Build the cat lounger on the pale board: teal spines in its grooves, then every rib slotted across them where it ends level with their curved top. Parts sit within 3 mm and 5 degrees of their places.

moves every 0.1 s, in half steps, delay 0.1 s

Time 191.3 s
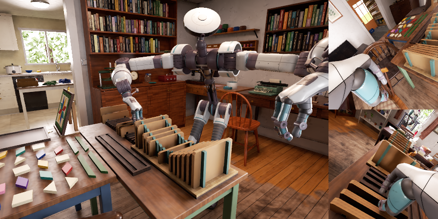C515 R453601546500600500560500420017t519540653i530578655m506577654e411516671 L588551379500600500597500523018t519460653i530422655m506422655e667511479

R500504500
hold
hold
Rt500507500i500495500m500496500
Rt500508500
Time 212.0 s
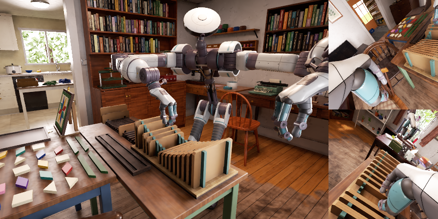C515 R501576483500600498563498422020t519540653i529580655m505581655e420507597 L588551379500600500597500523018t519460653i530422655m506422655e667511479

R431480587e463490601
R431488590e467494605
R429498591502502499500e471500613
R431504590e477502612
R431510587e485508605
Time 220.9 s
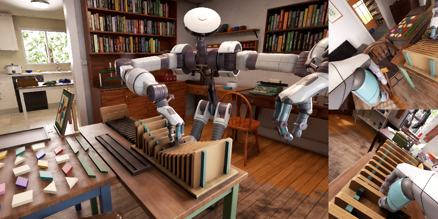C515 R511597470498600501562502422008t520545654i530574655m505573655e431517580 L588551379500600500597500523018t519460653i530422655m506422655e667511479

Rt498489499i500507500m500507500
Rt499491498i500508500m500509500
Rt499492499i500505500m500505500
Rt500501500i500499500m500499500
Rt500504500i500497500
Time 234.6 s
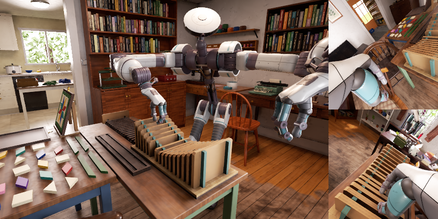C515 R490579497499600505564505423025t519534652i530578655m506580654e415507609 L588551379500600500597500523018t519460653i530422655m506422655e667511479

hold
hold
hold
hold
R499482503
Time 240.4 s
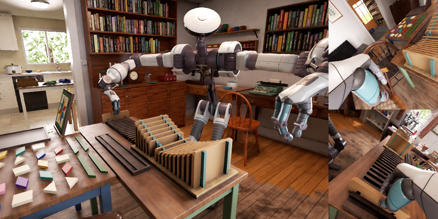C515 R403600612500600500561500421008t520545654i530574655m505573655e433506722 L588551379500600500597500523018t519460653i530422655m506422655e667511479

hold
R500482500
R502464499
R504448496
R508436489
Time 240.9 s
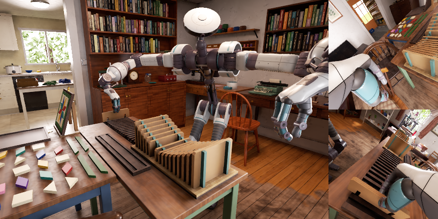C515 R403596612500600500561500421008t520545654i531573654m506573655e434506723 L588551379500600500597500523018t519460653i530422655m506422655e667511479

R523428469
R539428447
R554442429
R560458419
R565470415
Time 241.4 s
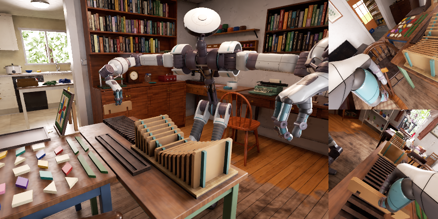C515 R412578599499600500561501421008t520545654i531573654m506573655e433505721 L588551379500600500597500523018t519460653i530422655m506422655e667511479

R566476412499502498500
R568480411
R568478411
R569478413e461498430
R568478411e463492425
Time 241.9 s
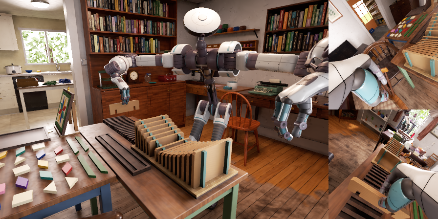C515 R430572576500600501560500420008t520545654i531573654m506573655e423507707 L588551379500600500597500523018t519460653i530422655m506422655e666511479

R569476410
R569480410
R568478411
R568478411e473494404
R569478413e476488402
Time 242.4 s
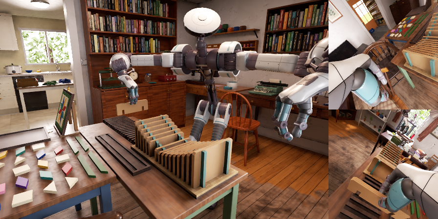C515 R449566552500600501560501420008t520545654i531573654m506573655e414506684 L588551379500600500597500523018t519460653i530422655m506422655e667511479

R569478413e481486398
R569480413e485488398
R568476411e491486395
R569480413e496486393
R569482413e501488393
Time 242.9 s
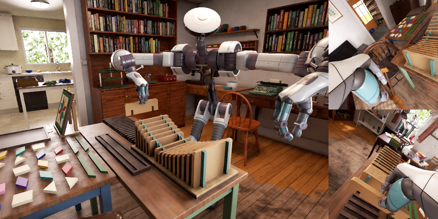C515 R467560528500600501560501420008t520545654i531573654m506573655e409502655 L588551379500600500597500523018t519460653i530422655m506422655e667511479

R568484411e507486392
R568492411e513490391
R569496410e519492390
R570506412e526496389
R567518414e530502394
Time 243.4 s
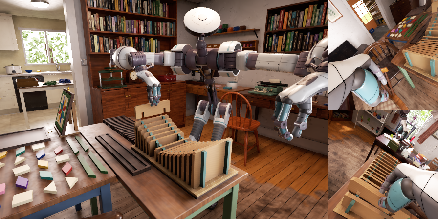C515 R485557504501600501560501420008t520545654i531573654m506573655e411499624 L588551379500600500597500523018t519460653i530422655m506422655e667511479

R565530415e532508402
R564538417e538516401
R560542419e540520409
R550548433e535524427
R536554451e529526446
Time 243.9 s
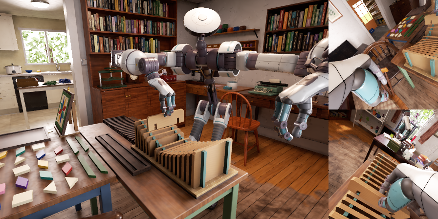C515 R503566481501600502560501420008t520545654i531573654m506573655e421501596 L588551379500600500597500523018t519460653i530422655m506422655e667511479

R520548472
R507534488
R500522500
hold
R498500501498500501500
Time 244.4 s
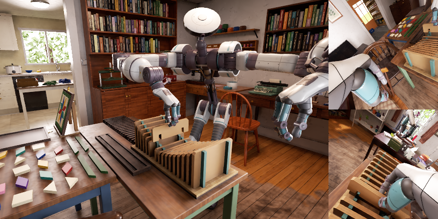C515 R507576476501600501560500420008t520545654i531573654m506573655e425506588 L588551379500600500597500523018t519460653i530422655m506422655e666511479

hold
hold
R497510499499500503500
R497520499500498504500
R499524498
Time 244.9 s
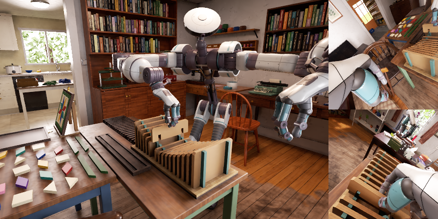C515 R506578476499600500561501421008t520545654i531573654m506573655e425507588 L588551379500600500597500523018t519460653i530422655m506422655e667511479

R499524498
R500524500
R500524500e503506496
R502532499
R502538499
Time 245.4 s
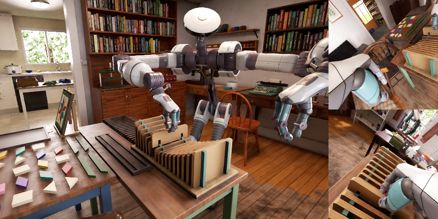C515 R506584475498600500561501421008t520545654i531573654m506573655e426509587 L588551379500600500597500523018t519460653i530422655m506422655e667511479

R500540500
R500528500
R501516502
hold
hold
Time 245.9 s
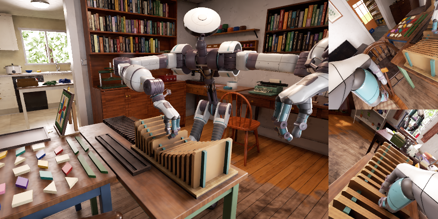C515 R506591475498600500561501421008t520545654i531573654m506573655e426514586 L588551379500600500597500523018t519460653i530422655m506422655e666511479

hold
Rt498493500i500506500m500504500
R500500500t498488499i500508500m500507500
Rt499489499i500508500m500509500
Rt499492499m500505500
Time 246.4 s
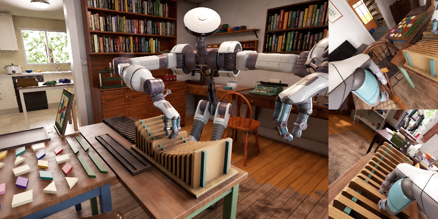C515 R506591476498600500561501421020t518538653i531579654m506578655e426514587 L588551379500600500597500523018t519460653i530422655m506422655e667511479

Rt500502500i500499500m500499500
Rt500505500i499497500
Rt500506500m500497500
Ri500498500
Ri500499500
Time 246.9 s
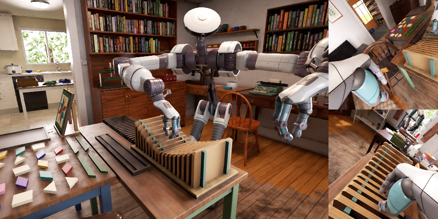C515 R506591476498600500561501421019t518539653i530578654m506578655e426514587 L588551379500600500597500523018t519460653i530422655m506422655e667511479

hold
hold
R500482500t503495500i500504500m500504500
R500464500t503491500i500507500m500507500e499476498
R499452498t503488501i500510501m500510500e496468502
R499448503t501488500i500511500m500511500
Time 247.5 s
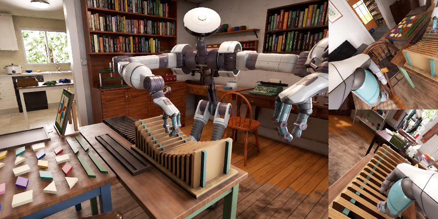C515 R506586475498600500561501421028t521534653i530583654m506583655e426512587 L588551379500600500597500523018t519460653i530422655m506422655e666511479

R491442513t500488500i500511500m500511500
R481440529t500488500i500511500m500511500
R467442552t500488500i500511500m500511500e469466555
R457444570t500489500i500511500m500511500e463466574
R450444580e459474589
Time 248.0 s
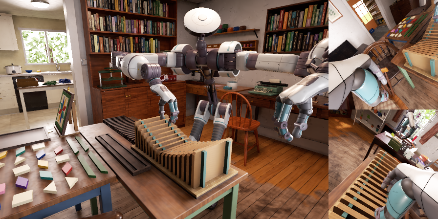C515 R501571484498600500561501421064t521516653i530600655m506600655e422504594 L588551379500600500597500523018t519460653i530422655m506422655e667511479

R449444581e462472595
R449446581
R449444581502500499500
R449446583
R449444581501500497500e482482598
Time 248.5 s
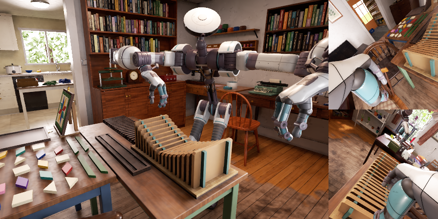C515 R488556506498600499561500421074t521511653i530605655m506606655e412497619 L588551379500600500597500523018t519460653i530422655m506422655e667511479

R449444581e485480601
R450448580e490484598
R454458574
R458472563
R462504559
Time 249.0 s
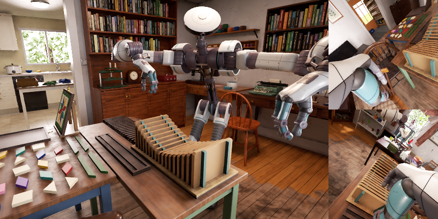C515 R475542527499600499561499421075t521511653i530605655m506606655e409493646 L588551379500600500597500523018t519460653i530422655m506422655e667509479

R467520552
R478530537
R487528520
R495518507
hold
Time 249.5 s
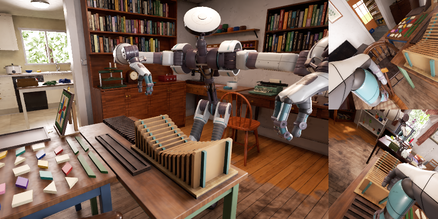C515 R469548537499600499561500421075t521511653i530605655m506606655e409498661 L588551380500600500597500523018t519460653i530422655m506422655e666510479

hold
hold
R500500500
hold
hold
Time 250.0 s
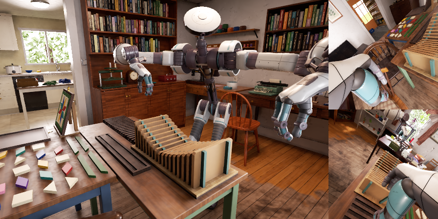C515 R469548537499600500561500421075t521511653i530605655m506606655e409498661 L588551379500600500597500523018t519460653i530422655m506422655e667510479

hold
hold
hold
hold
hold
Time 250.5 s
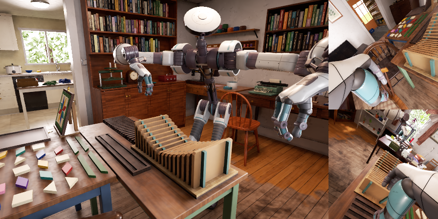C515 R469548537499600500561500421075t521511653i530605655m506606655e409498661 L588551379500600500597500523018t519460653i530422655m506422655e667510479

done
